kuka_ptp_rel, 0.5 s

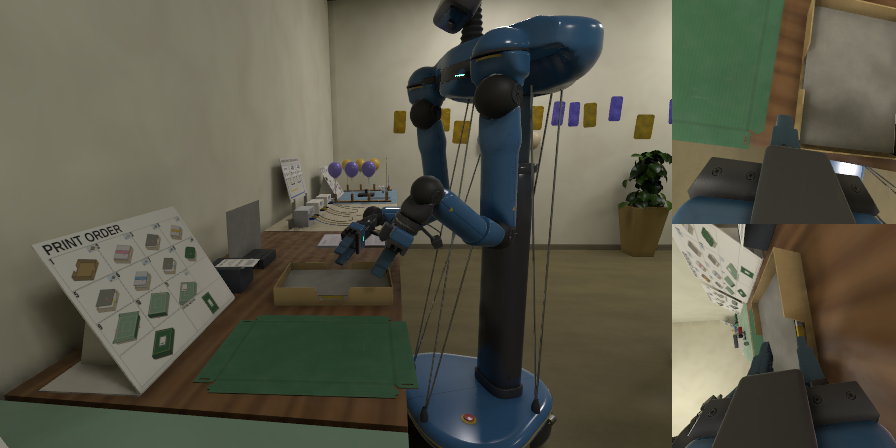R joints -18 -18 115 34 -39 36, 462 -8 65, 68 59 -43, -13 -48 -87, 36. L joints 23 -10 133 20 -98 -34, 427 282 104, 49 -16 -86, -31 -95 0, 0. Torso joints 604. Base. Camera 689 1116 395, -19 -96 -19, -98 20 -4

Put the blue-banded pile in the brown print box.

R: PTP_REL {A1 7.12, A2 -0.85, A3 12.03, A4 -9.60, A5 -17.57, A6 -1.90}
R: GRIP(0.1)
L: PTP_REL {A1 -20.49, A2 2.57, A3 -2.91, A4 -9.66, A5 2.55, A6 17.63}
